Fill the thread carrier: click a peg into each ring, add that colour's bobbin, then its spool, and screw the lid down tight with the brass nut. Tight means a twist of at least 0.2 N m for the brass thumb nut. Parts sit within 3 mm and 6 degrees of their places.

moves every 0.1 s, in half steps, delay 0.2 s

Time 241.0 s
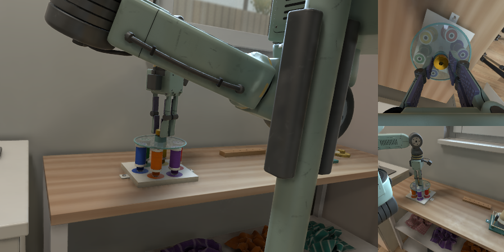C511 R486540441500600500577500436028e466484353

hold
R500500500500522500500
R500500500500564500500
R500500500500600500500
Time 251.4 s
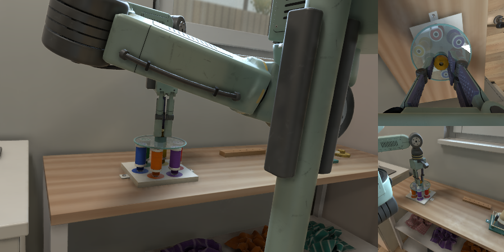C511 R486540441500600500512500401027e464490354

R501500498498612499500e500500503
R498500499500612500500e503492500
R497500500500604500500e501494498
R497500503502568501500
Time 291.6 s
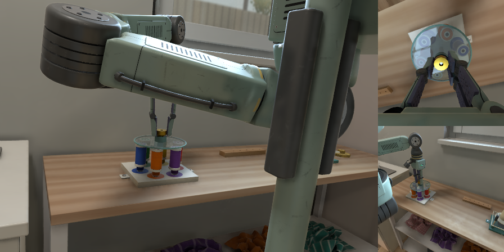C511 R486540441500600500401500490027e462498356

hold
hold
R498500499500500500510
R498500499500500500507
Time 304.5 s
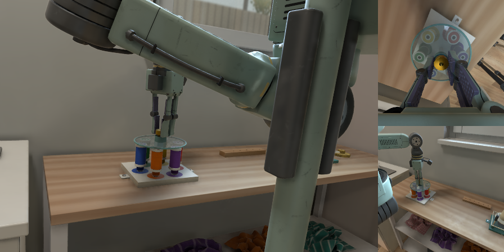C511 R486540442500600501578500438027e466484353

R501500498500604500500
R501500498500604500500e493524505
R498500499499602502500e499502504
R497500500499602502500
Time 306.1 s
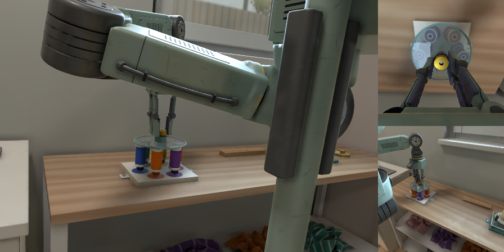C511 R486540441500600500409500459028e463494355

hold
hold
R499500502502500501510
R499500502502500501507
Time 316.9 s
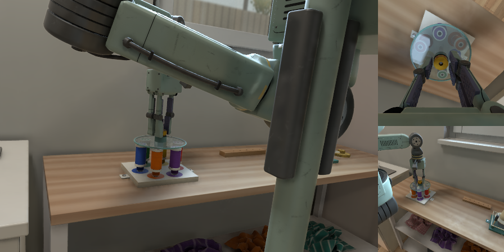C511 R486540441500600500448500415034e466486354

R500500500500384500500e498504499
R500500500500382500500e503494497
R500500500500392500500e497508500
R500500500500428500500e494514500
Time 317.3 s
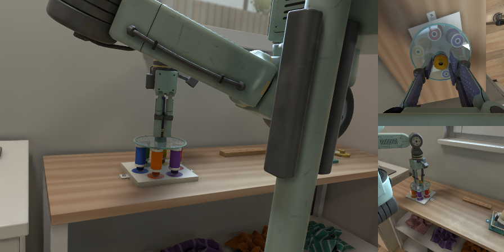C511 R486540441500600500527500404034e467482353

R500500500500470500500
hold
R500500500500500500485
hold
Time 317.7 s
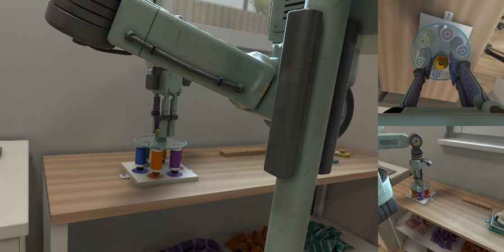C511 R486540441500600500565500424034e467484353

hold
hold
hold
hold
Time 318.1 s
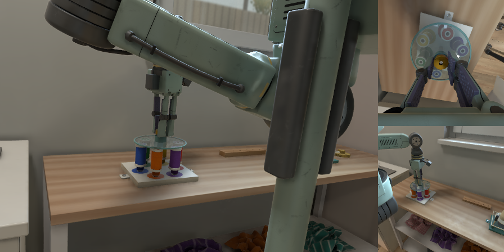C511 R486540441500600500565500424028e467483353

R502500501500506500500
R502500501500538500500
R502500501500576500500
R500500500500598500500
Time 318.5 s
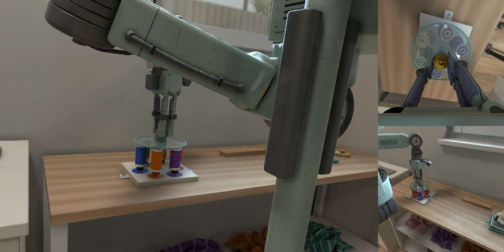C511 R486540441500600500562500422027e467484353

R501500498500602500500
R498500499500600500500
R497500500500600500500e492528506
R499500502500602500500e499502502
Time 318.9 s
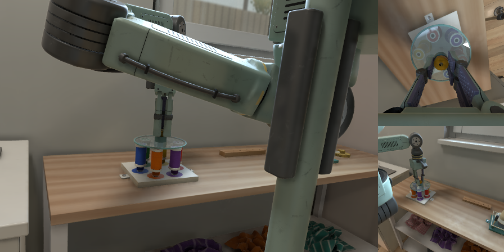C511 R487540441500600500501500400028e464491354

R501500498500602500500
R498500499500600500500e501496498
R497500500500594500500e503492497
R497500503502560501500
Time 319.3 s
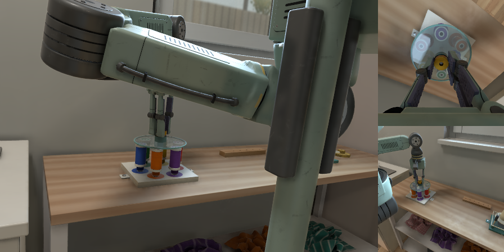C511 R486540441500600500436500423027e463494355

R500500497499526502500
hold
R498500499
R498500499500506500500
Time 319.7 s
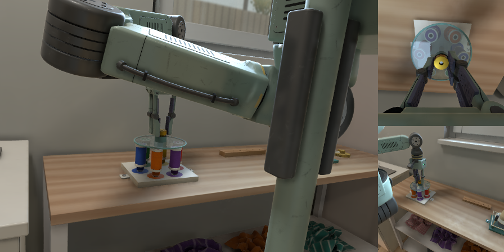C511 R486540441500600500413500450027e463493355

R498500499500536500500
R498500499500562500500
R498500499500552500500
hold
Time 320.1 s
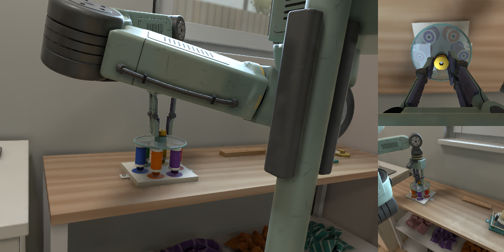C511 R486540441500600500407500464028e463495355

hold
hold
R499500502500500500510
R499500502500500500507
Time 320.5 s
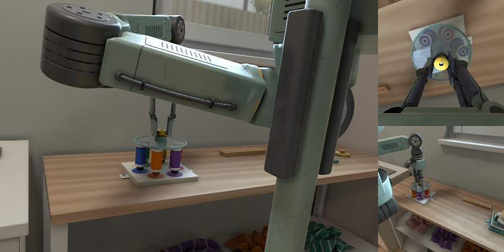C511 R486540441501600500402500480027e462497356

hold
hold
R500500500502476501500
R500500500499432502500
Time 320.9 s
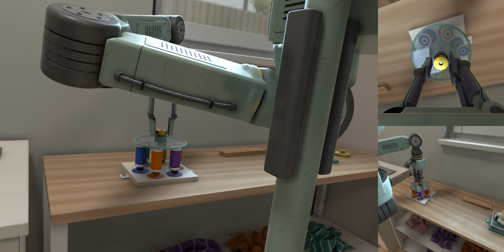C511 R486540441501600500402501480034e462497356

R500500500499396502500e512454489
R500500500500384500500
R500500500500384500500
R500500500500384500500
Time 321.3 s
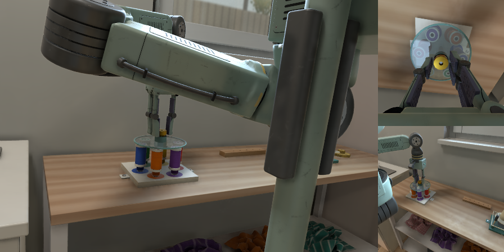C511 R486540441500600500424499434034e463492355

R500500500500382500500
R500498500502384501500e508480494
R500498500500384500500e504490495
R500500500501382498500e498506499
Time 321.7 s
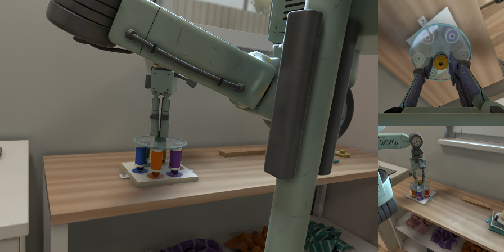C511 R486540441500600500495500400034e467483353

R500502500500408500500e498504499
R500500500500452500500
R500500500
R500500500500498500500
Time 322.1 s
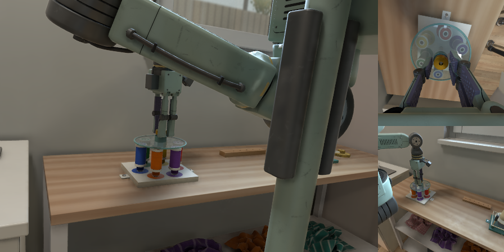C511 R486540441500600500562500421034e467483353

R500500500500500500485
hold
hold
hold
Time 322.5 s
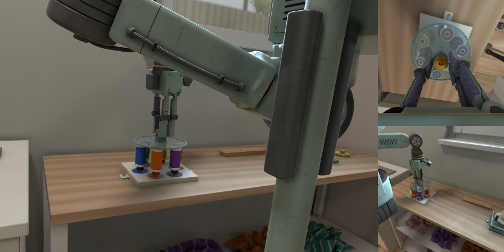C511 R486540441500600500564500423030e467482353

hold
hold
R500500500500522500500
R500500500500558500500
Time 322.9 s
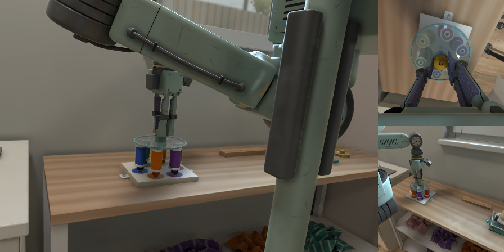C511 R486540441500600500564500423028e467482353

R500500500500590500500
R501500498500600500500
R501500498500600500500
R498500499500600500500
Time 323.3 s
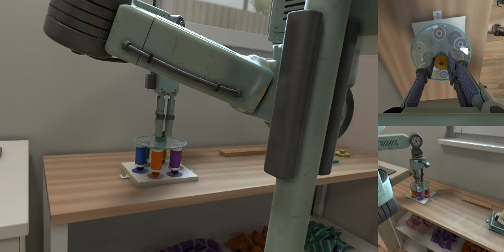C511 R486540441500600500526500403028e465487354

R497502500500602500500e493522505
R500502500500604500500e500498500
R498500499500602500500
R498500499500600500500e499506502
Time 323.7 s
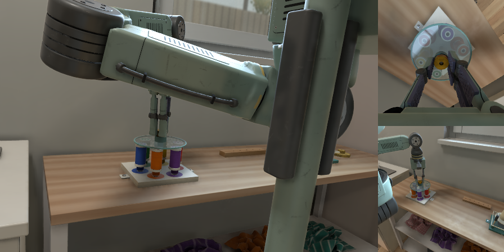C511 R486540441500600500457500410028e463494355

R496500502500580500500e504486498
R499500502499544502500
hold
R498500499
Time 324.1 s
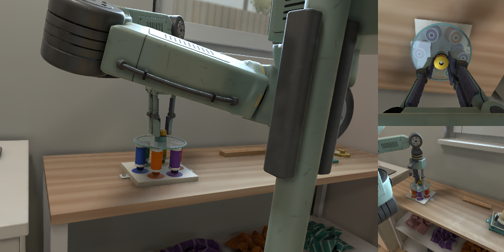C511 R486540442501600500414500450028e463493355

hold
R498500499500520500500
R498500499500552500500
R498500499502560501500
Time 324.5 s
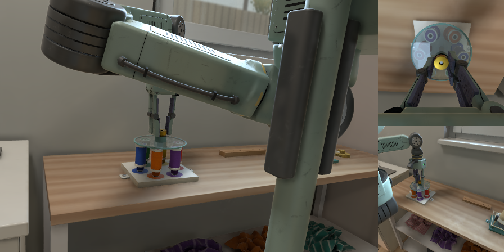C511 R486540441500600500412500452027e464492355

R497500500502536501500
hold
hold
R499500502500500500510
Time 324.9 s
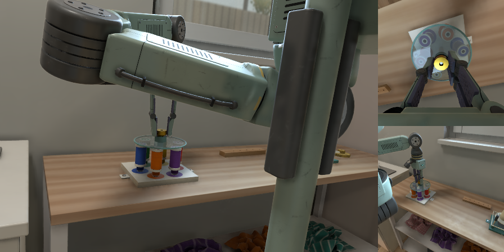C511 R486540441500600500402500481027e463496355

R499500502500500500507
hold
hold
R500500500500492500500
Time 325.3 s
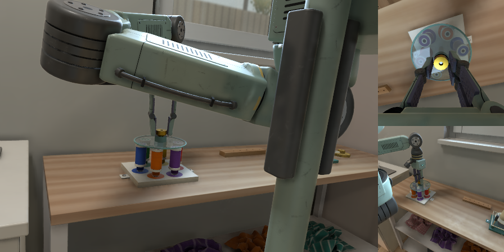C511 R486540441500600500402500481034e463496356

R500500500500454500500
R500500500500410500500
R500500500500386500500e515452489
R500500500500384500500
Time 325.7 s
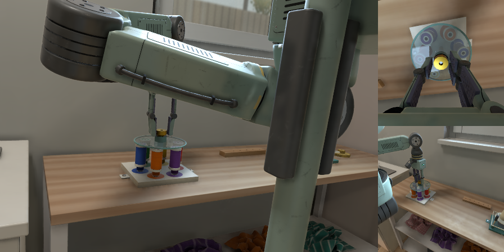C511 R486540441500600500408500461034e463495355

R500500500500384500500
R500500500500382500500
R500500500500382500500e508478497
R500500500500382500500e503494500
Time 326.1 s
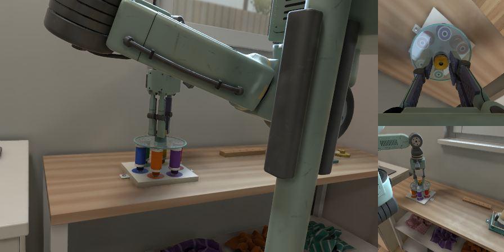C511 R486540441500600500465500406034e466485353

R500500500500384500500e497508500
R500500500500390500500
R500498500500428500500
hold
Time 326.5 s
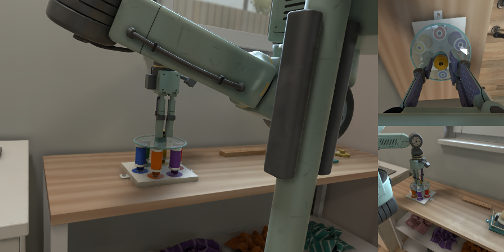C511 R486540441500600500546500411034e467482353

hold
R500502500500500500485
hold
R500500500
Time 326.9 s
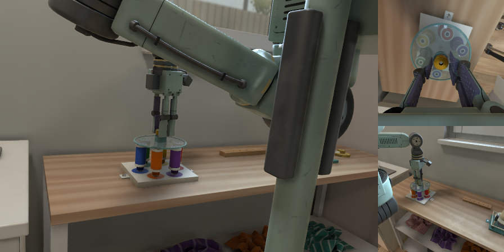C511 R486540441500600500564500423034e468480353

hold
hold
hold
R500500500500508500500
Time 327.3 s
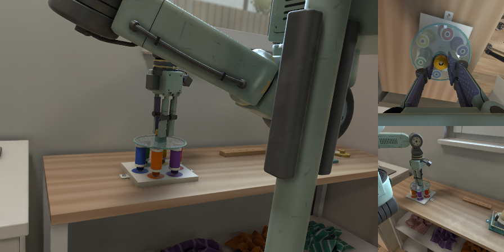C511 R486540441500600500564500424028e468480353

R500498500500540500500
R502498501500576500500
R502500501500596500500
R501500498500600500500
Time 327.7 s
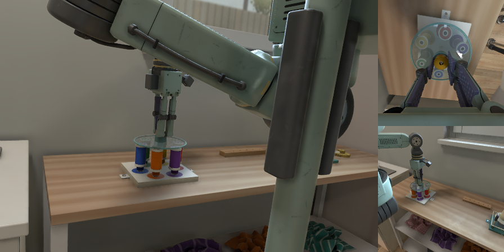C511 R486540441500600500550500413028e467481353

R498500499500602500500
R497500500500600500500
R499500502500600500500
R501500498500602500500e497510503
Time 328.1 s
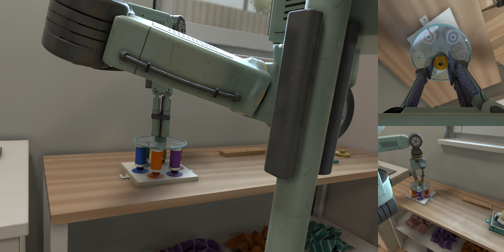C511 R486540441500600500484500401028e464490354

R498502499500602500500e501496498
R497502500500596500500
R497502503500562500500
hold
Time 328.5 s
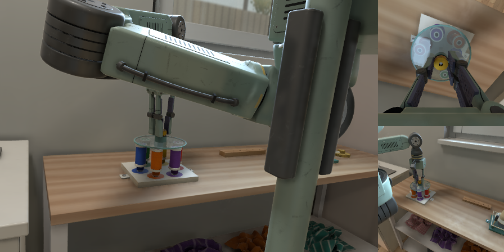C511 R486540441500600500424500435028e463494355

hold
R498500499
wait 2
R498500499500504500500
R498500499500518500500e506478492
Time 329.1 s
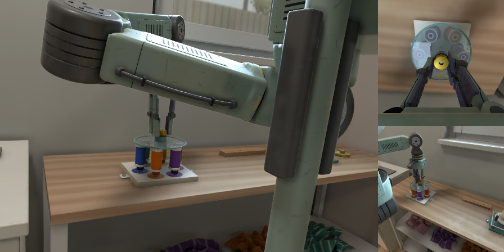C511 R486540441500600500413500451027e463496356

R498500499500532500500e508472491
R498500499499526502500
hold
R497500500502504501500
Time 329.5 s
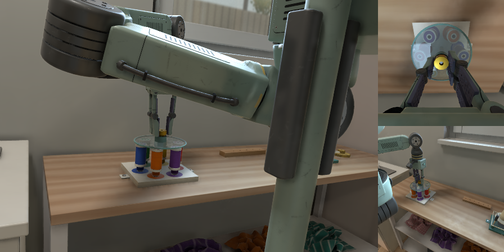C511 R486540441501600500408501460028e463493355

R497500500502502501500
hold
R497500500499506502500
R497500500500534500500
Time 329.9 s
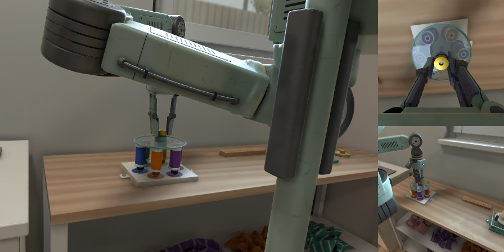C511 R486540441500600500406500465027e464493355

R497500500500562500500
R499500502502550501500
R499500502502522501500
hold
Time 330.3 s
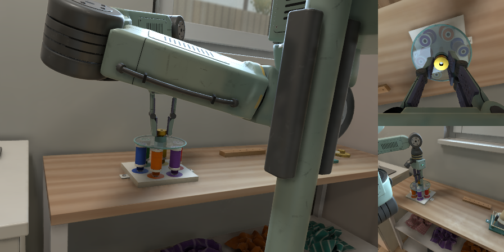C511 R486540441501600500401501486027e463495355

R499500504500502500490
hold
hold
R500500503502500501523
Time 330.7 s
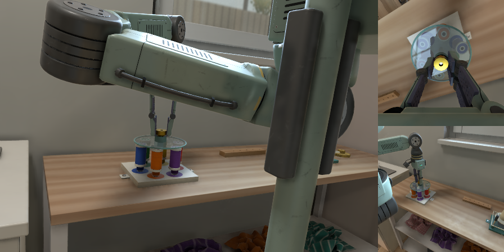C511 R486540441500600500400500496027e463496355

hold
hold
hold
hold
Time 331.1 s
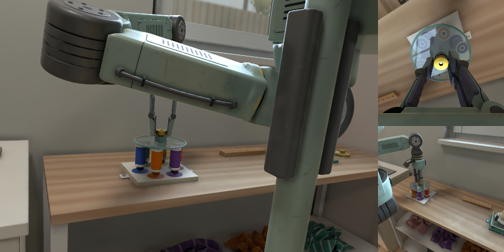C511 R486540441500600500400500496033e463496356

hold
R500496500500500500520
R500480500
R501458498
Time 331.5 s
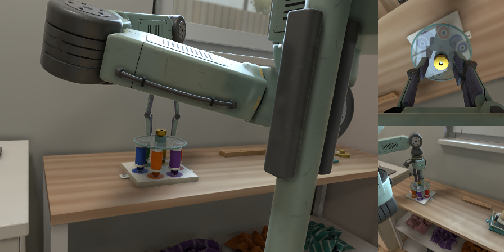C511 R486540441500600500400500496050e463496356

R513434485
R528424471
R543438453
R552458445e517476462
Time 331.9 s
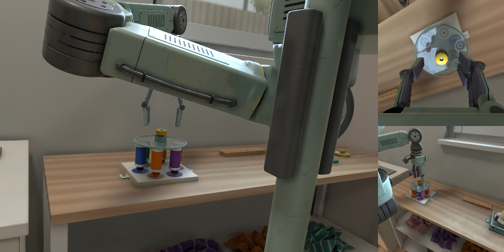C511 R487532440500600500400500496070e463492356

R546476452e514484465
R530486468e510490479
R514494483e503498490
R505498494e501498496
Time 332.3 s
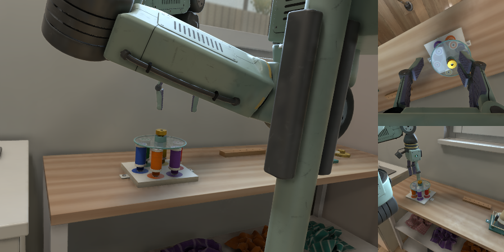C511 R496522431499600501400499496070e467487349

hold
hold
hold
hold
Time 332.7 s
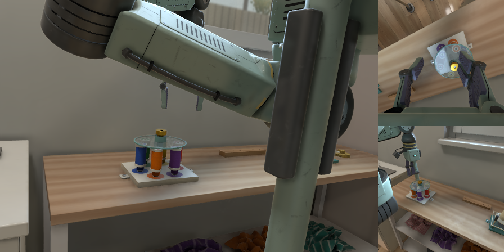C511 R498521428499600500400499496070e467486348

hold
hold
hold
hold
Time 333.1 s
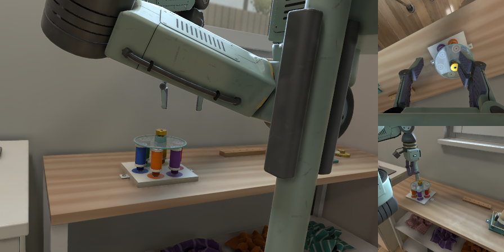C511 R498521429500600500400500496070e467486348

hold
hold
hold
hold
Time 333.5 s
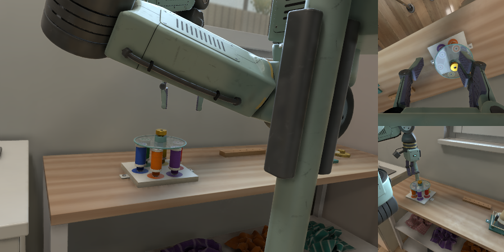C511 R498521429500600500400500496070e467486348

done
